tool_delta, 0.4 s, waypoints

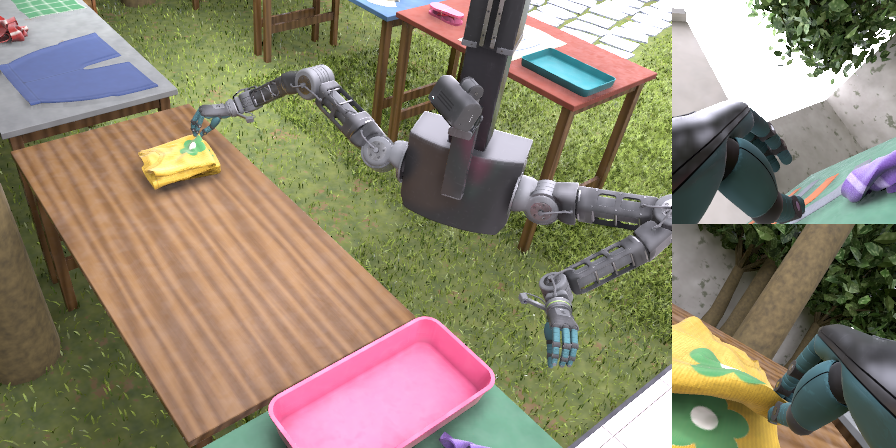R -417 1239 1984, -56 80 -21, -75 -60 -27, 2, tips 16 35 125, 21 53 126, 7 53 127, -12 47 122. L 587 1178 968, -15 56 -81, 10 83 55, 36, tips 15 -21 125, 21 -72 125, 4 -72 125, -12 -72 122. Base. Camera 1335, 4 63 77, 100 -6 0

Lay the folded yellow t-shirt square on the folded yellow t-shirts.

R495485495505499502498t505544475i497471485m498485492r500500500 L500500500500500500501t500500500i500500500m500500500r500501500 B500500500
